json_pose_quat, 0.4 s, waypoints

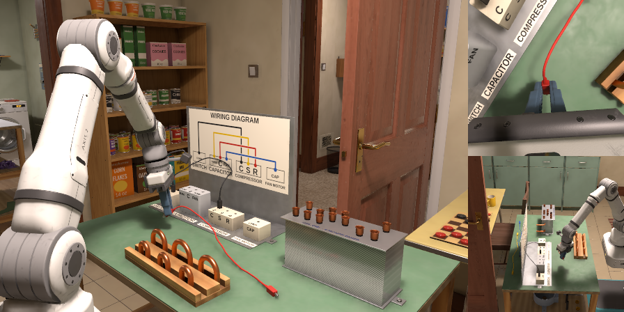R 496 285 886, 12 -12 -98, -74 -67 -1, 11. Base. Camera -118 -631 1296, 67 70 -23, 72 -69 -1
{"arm": {"position": [0.496, 0.285, 0.886], "rotation": [0.032, 0.910, -0.404, 0.081], "gripper": 0.011}, "base": [0.000, 0.000, 0.000]}

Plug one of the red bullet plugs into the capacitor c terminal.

{"arm": {"position": [0.542, 0.297, 0.923], "rotation": [0.062, 0.934, -0.248, 0.248], "gripper": 0.000}}
